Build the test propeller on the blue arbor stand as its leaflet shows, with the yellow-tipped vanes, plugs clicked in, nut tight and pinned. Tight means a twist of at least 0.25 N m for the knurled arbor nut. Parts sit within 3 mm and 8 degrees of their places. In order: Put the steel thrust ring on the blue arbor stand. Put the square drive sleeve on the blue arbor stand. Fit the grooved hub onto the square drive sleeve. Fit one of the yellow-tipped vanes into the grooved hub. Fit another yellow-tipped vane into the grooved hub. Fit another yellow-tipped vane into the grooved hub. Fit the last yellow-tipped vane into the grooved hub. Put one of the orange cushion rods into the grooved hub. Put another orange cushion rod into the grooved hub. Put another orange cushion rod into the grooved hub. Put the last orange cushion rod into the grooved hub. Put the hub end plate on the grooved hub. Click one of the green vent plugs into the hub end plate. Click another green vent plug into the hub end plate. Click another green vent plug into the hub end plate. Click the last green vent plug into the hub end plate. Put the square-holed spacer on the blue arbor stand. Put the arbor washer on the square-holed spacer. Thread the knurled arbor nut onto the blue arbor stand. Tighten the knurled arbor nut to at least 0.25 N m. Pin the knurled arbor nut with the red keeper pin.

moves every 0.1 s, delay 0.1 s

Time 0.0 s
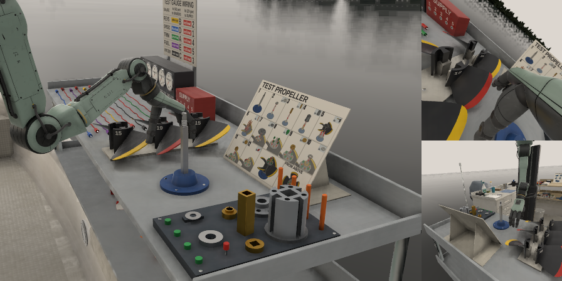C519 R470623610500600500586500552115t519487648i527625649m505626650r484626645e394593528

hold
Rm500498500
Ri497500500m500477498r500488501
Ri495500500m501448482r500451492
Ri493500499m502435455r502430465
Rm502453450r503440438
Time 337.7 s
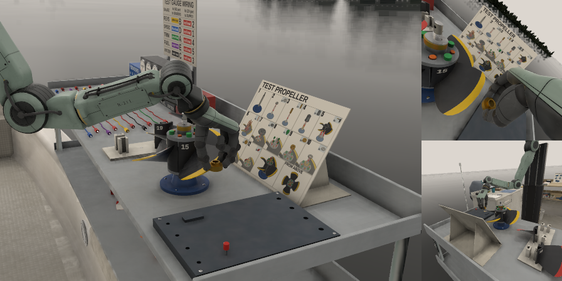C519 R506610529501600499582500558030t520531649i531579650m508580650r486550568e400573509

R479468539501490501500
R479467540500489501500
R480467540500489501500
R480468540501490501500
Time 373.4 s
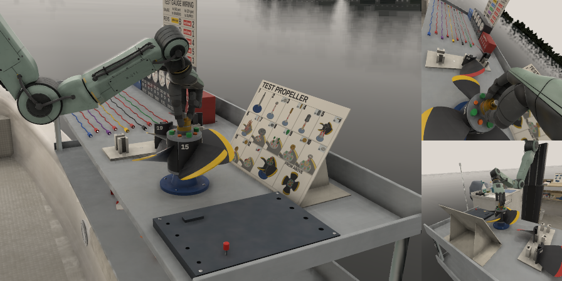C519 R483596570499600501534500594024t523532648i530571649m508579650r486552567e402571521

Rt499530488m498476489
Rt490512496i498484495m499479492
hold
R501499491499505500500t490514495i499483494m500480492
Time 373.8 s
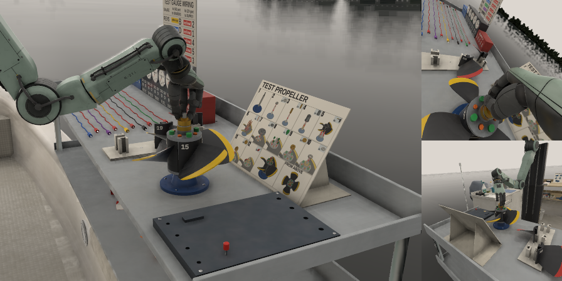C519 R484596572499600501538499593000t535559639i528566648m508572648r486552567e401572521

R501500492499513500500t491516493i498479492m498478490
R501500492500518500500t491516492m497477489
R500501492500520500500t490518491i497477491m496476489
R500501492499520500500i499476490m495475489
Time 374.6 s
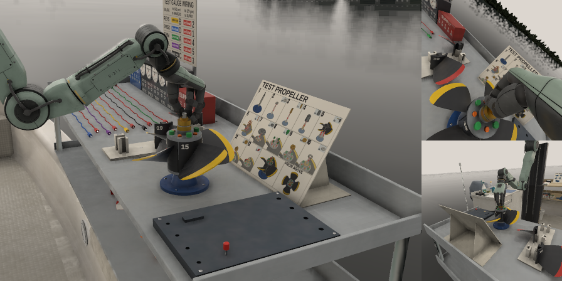C519 R485596573500600502576499565000t532560641i524565650m503570651r486552567e392576522

R497501490499520501500
R495502492498521501500t491521489m502475487
R494502494498521501500m502475487
R493502496499516501500m501474487
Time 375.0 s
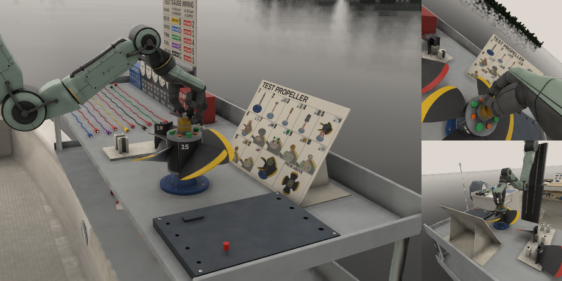C519 R486596571500600502592499540000t538559642i534566651m507571651r486552567e389577523

Ri491475488m498473486
R491502497499502501500
Rt488522488
Ri492474489
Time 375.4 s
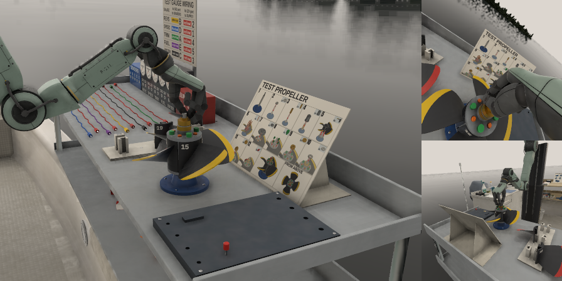C519 R487596571501600501595498530000t538559642i533567651m509571652r486552567e388577525

R497498499500500500500
hold
Ri495473488
Rm498476487
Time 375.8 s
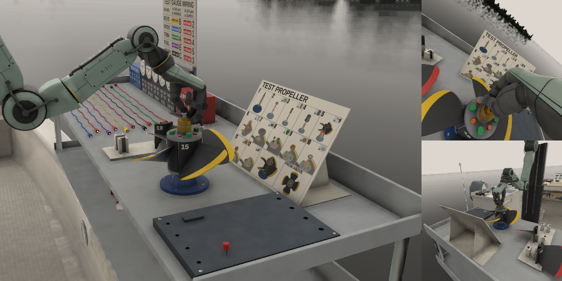C519 R487595572502600502595498531000t535559642i529567651m508568651r486552567e388577525

R494499497t493521489i496474489
Rt491514493i495479491m499482489r500499502
Rt488492502i499500498m500501496r500498506
Rt488468506i501517499m499515499r500497511
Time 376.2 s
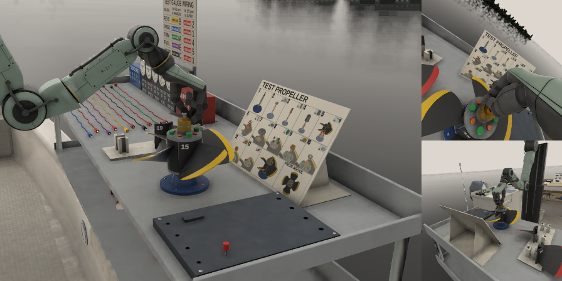C519 R488595572502600502595498530000t536559642i530567652m512568651r487551568e388577525

Rt488463507i501522500m496517500
Rt486461506m498520500r500499506
Rt484465505i500509500m499510500
Rt485480500m500503500
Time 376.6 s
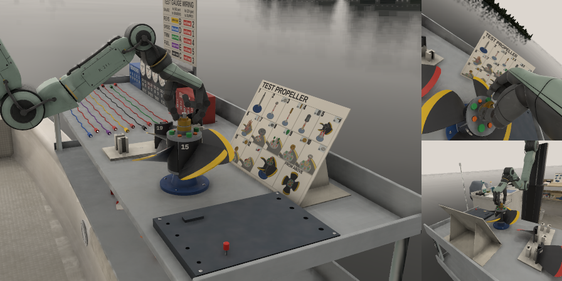C519 R486595571501600502595498530045t525524648i531588651m508588650r487549579e388577525

Rt495498500
Rt501508500i500500499
Rt504511501i500499499
R497495501499500501500
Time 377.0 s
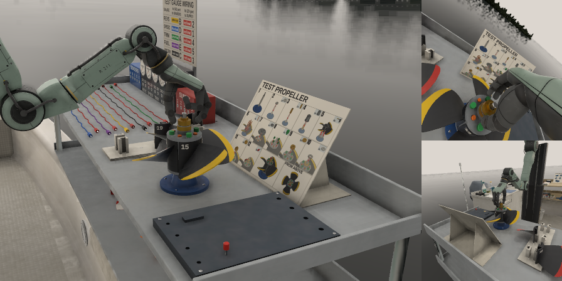C519 R486595571501600501595498530050t517519648i531589650m508588650r487549579e388577525

R495490499
R496491498500500501500
R498497498
hold
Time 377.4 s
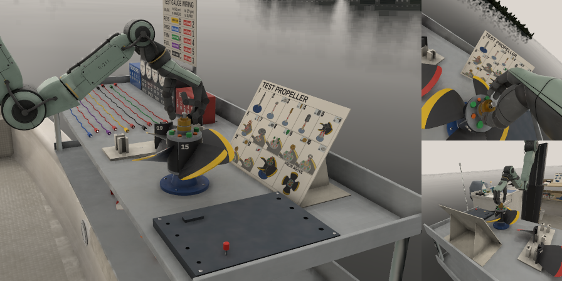C519 R484592571500600501595500530045t519524649i531588650m508588650r487549579e389577525

hold
R501504500
R501508499
R501509499499500500500
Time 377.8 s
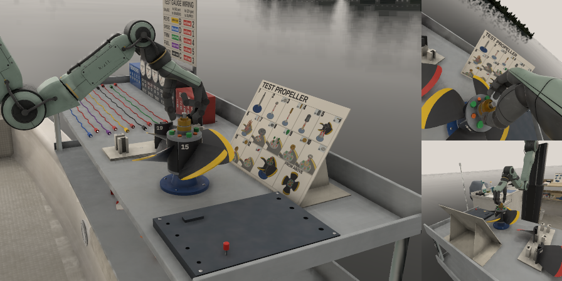C519 R485593570500600501595500530045t519524649i531588650m508588650r487549579e389577525

R501508499
R501505500
hold
hold
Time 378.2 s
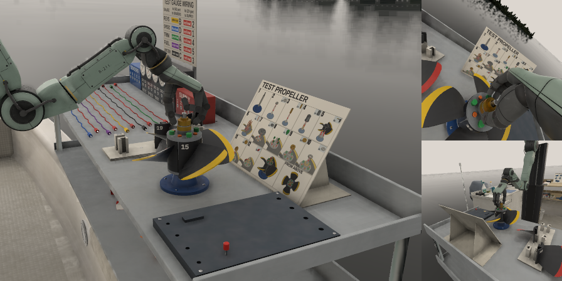C519 R485596570500600500595500530045t519524649i531588650m508588650r487549579e388577525

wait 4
R499499499
hold
R500500500
hold
Rt500501500i500498500m500498500
Rt500504500i500495500m500494500
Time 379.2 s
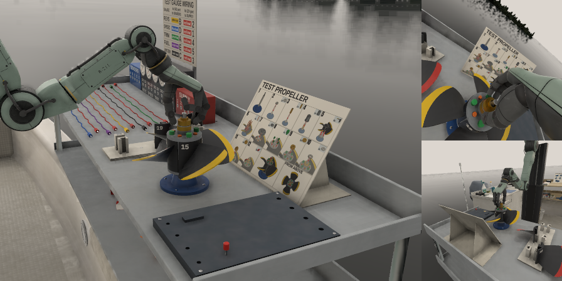C519 R485596570500600500595500530045t519524649i531588650m508588650r487549579e388577524

hold
Rt500505500i500495500m500494500
Rt500505500i500495500m500494500
Rt501500500i500495500m500494500
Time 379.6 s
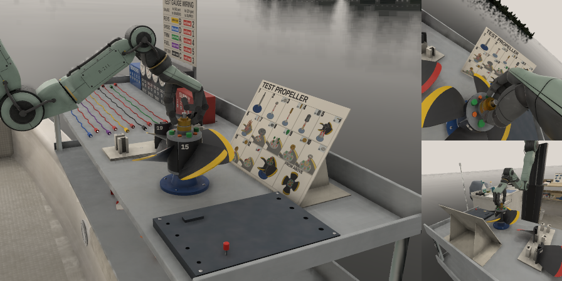C519 R485596570500600500595500530035t519528649i531582650m508581650r487549579e388577524

Rt500499500i500495500m500499500
Ri500495500m500500499
Ri500495500
Rt501510498i499497499m500494498
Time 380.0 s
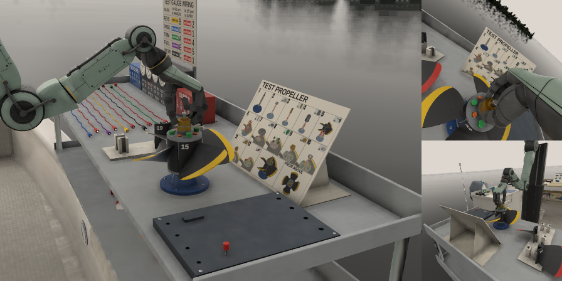C519 R485596570500600500595500530033t519527649i531577650m508581650r487549579e388577524

Rt502525494i498491497m499487496r500500497
Rt503536488i497484494m499482493
R500499500500501500500t503535488i498483494m499482493r500500496
R500499499500508500500t502531490i498485495m499483494r500500497
R501499499500514500500r500500497
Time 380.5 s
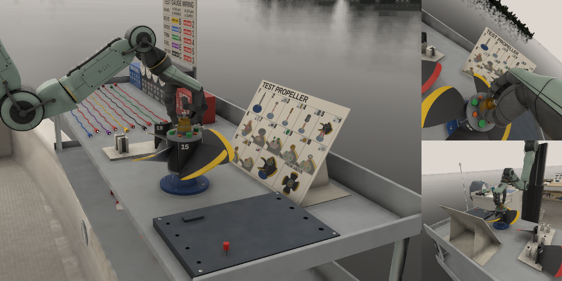C519 R485596570500600500595500530028t520531648i530575650m508579650r487549576e388577525

R501499499500510499500t504532489i497485495m499481493r500500497
Rt506537487i497484494m499479491r500501497
R501499498500501500500t508541484i497482493m499477490r500501497
Rt508542483i497481493m499476489r500501497
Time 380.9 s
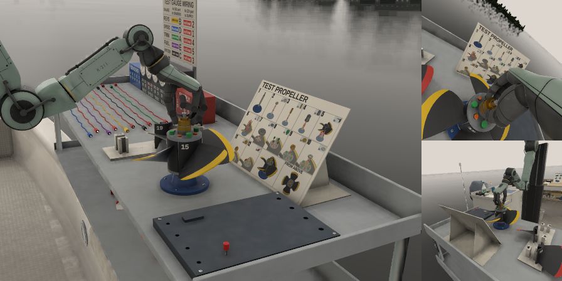C519 R485596571501600500598499518027t517531648i531574649m508580650r487549572e387577526

R501499498500502500500r500501497
R501499498500509500500t508542483m498476489
R501499498500516500500
R501499497500519500500t509542483m497475489r500501499
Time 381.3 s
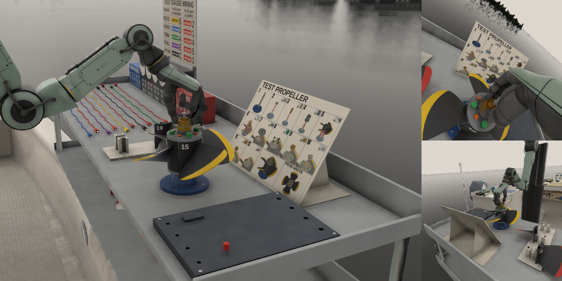C519 R485596571500600500599500512026t517531648i531574649m510580650r487550569e387577526

R501499496500520500500
R500499495499521501500
R500499495499520501500t514542483i497485494m497474488
R500499498500500500500
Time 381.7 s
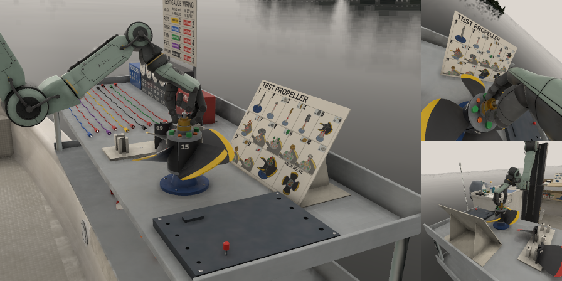C519 R485596571500600500599500485026t512532648i531571649m510581651r487551568e388576530

Rt518542483m496472487
hold
hold
Rt517543483
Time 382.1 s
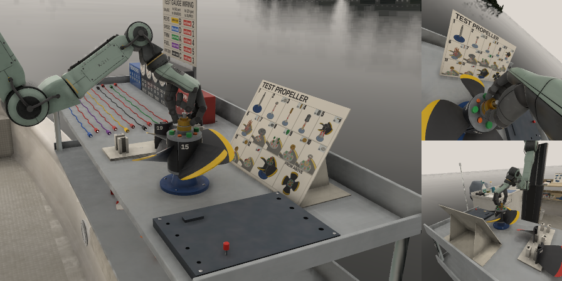C519 R485596571501600501599500487026t513532648i531571649m507581650r487551568e388576530

hold
R500499499500506500500
R501499499500512500500
R501499499500512500500
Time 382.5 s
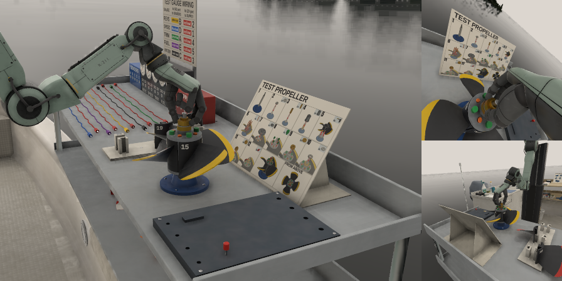C519 R485596571500600500599500484025t515532648i532572649m505580650r487551568e388576530

R499499497500507500500t502537484i496482493m502469486
R495498496t492519491m502476490
R493498497i498484494
Rt492520490i498484494m502477490
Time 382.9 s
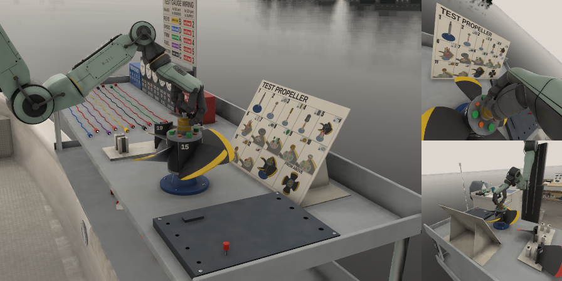C519 R487596571501600501596499474000t534555642i529566648m505575649r487551568e389575532

R494499498499506501500t492521489i498482493m501475489
R494499498500514501500m500474489
R494499498500518501500t491522488
R494500498500519501500t491521489
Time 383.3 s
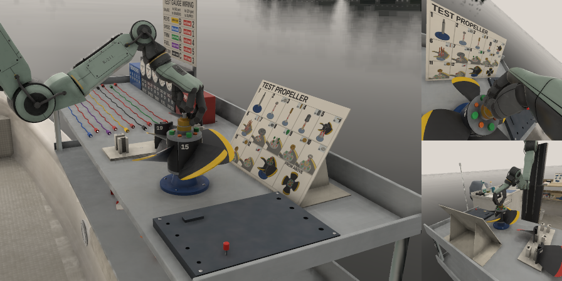C519 R487596571501600501593499464000t535556642i531565648m509575651r487551568e391574533

R493500498499520501500t492520490i495482492m499473487
R492500498499520501500i495481492
R492500499500520502500t492520490i496480491m498473487
R493501500500520502500t492521489i497478491
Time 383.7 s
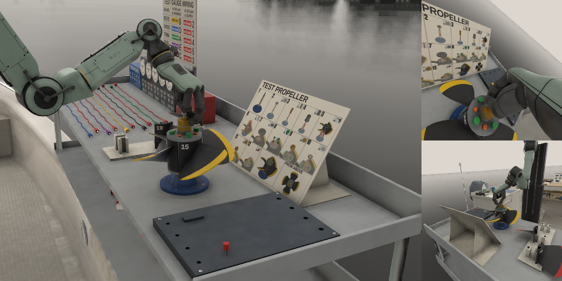C519 R488596570502600501579499439000t534559642i529567649m514573651r487551568e395571538

R492501500499515501500
Rm500472486
R490501503500502502500m502474487
Rt494520489
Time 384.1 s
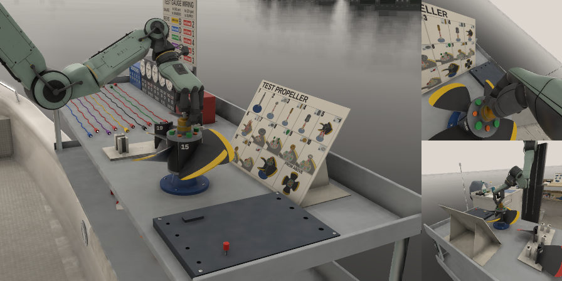C519 R489596569502600500565499424000t532560642i524568650m504572651r487551568e398568542

R497498501500500500500m500474486
Ri502477490
Ri502476490m498476487
Rt494520489m499477487
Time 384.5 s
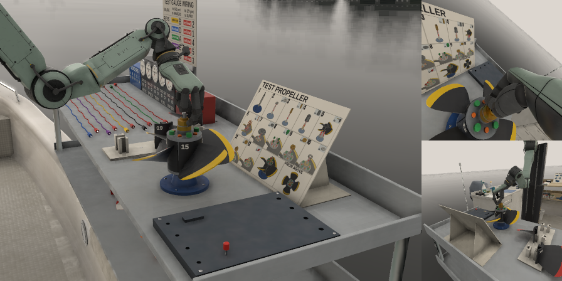C519 R489596568502600500565498424000t531561642i523568650m507568651r487551568e399568542

hold
Rt496516492i497477490m499480489
Rt492497500i498493496m500495495r500499504
Rt488472505i501514500m500513499r500497509
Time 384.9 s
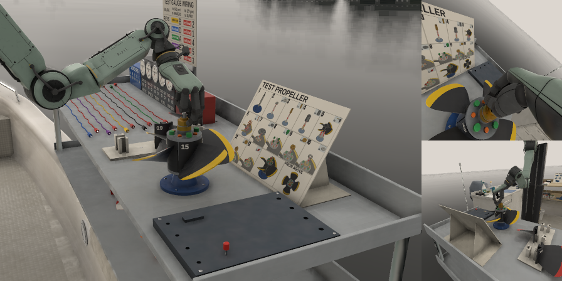C519 R489596568502600500565498424000t533561642i530569651m509568651r487551568e399568541

Rt487461506i503520500m498519500r500499509
Rt487460507i502519501m500520500r500499507
Rt488460507i501510500m499511500r500500504
R495507500t490464505
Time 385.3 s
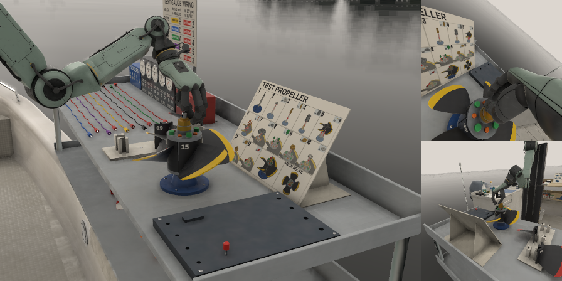C519 R489594570503600500565498424023t525544643i530587651m509585650r487549577e399567542

Rt491469502i500500499m499500500
R501505500t498493500m500499500
Rt503510500
Rt504515501i500499500
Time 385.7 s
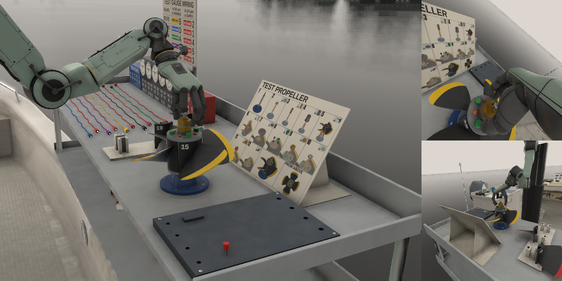C519 R488596570502600500565499424062t515508648i531589650m508589650r487549579e398568542

Rt503511501
hold
R500500501
R499497501
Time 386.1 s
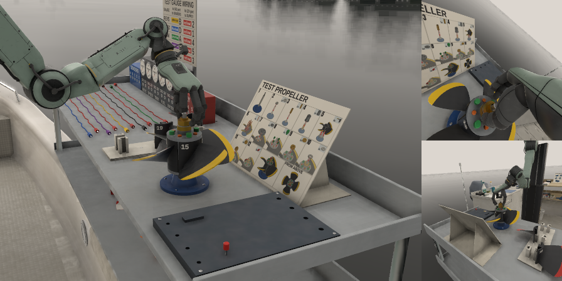C519 R488595569502600500565499424046t519523649i531588650m508588650r487549579e399568542

R495491502500500501500
R494489502
R496494501500500501500
R499499501
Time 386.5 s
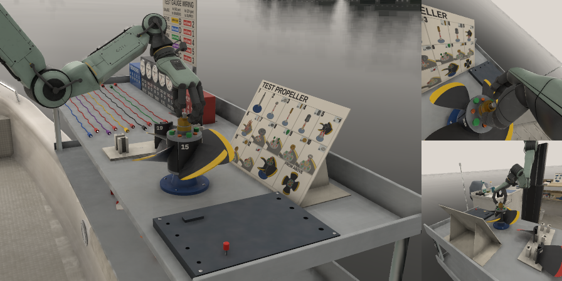C519 R486592570501600500565499424045t519524649i531588650m508588650r487549579e399568542

hold
hold
hold
hold
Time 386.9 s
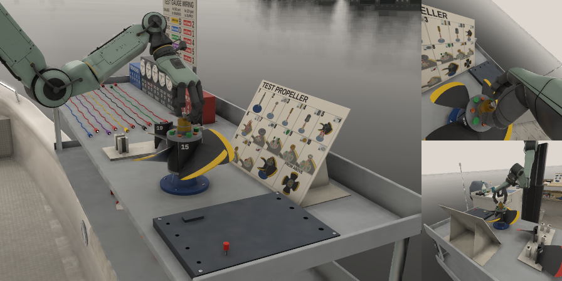C519 R486592570501600500565500424045t519524649i531588650m508588650r487549579e399567543

hold
R500500499
hold
hold
hold
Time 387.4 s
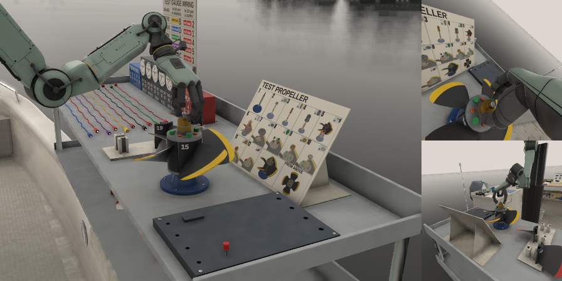C519 R486592570501600500565500424045t519524649i531588650m508588650r487549579e399567543

R499503499
R498507498
R498509498
R499508497500497501500
R499505498500482501500
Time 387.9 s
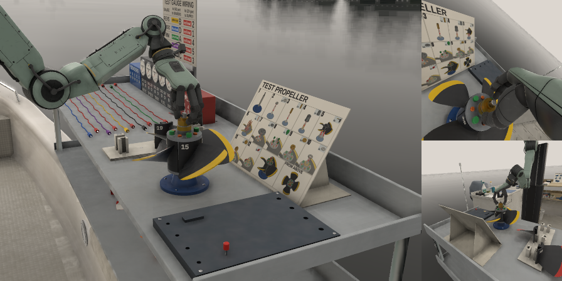C519 R485595569500600500565500424045t519524649i531588650m508588650r487549579e398568542

R499502500500466500500
R499500501500460499500
R499499500501460499500
R500500500501461500500
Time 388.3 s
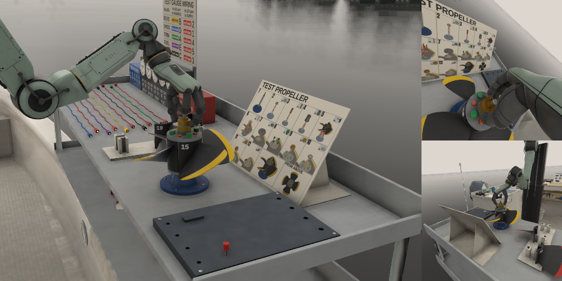C519 R485596569500600500590500457045t519524649i531588650m508588650r487549579e391574534

R500500501501462500500
R500500501501462499500
R499500500501462499500
R499499500501463500500
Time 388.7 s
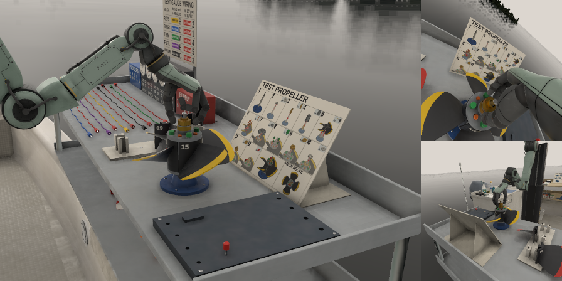C519 R485596570500600500599500515045t519524649i531588650m508588650r487549579e387577526

R500499500501464500500
R500500500501464500500
R500500499501463500500
R500500499501462500500
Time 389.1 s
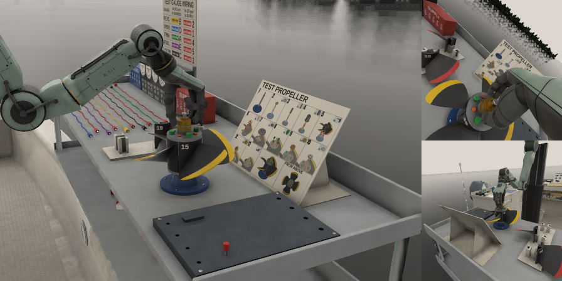C519 R484596570500600500576500565045t519524649i531588650m508588650r487549579e391576522

R500499499500460501500
R500499499500459501500
R500499499501458501500
R500500500501457501500
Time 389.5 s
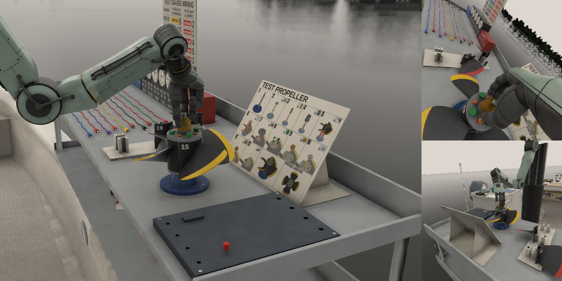C519 R484596570500600500526500596045t519524649i531588650m508588650r487549579e403571521

R500499499500469500500
R500498499500486500500
R499499500500497501500
hold
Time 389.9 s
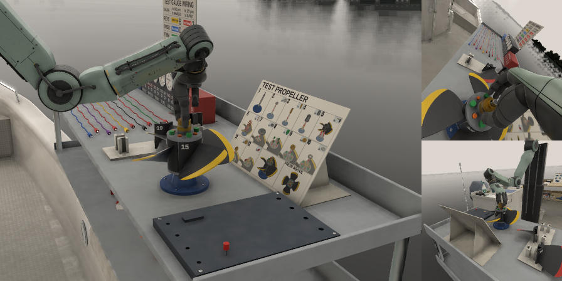C519 R484596569501600500482500598045t519524649i531588650m508588650r487549579e414564522

Ri500498500
Rt500504500i500495500m500496500
Rt500505500i500494500
Rt500506500i500494500m500495500
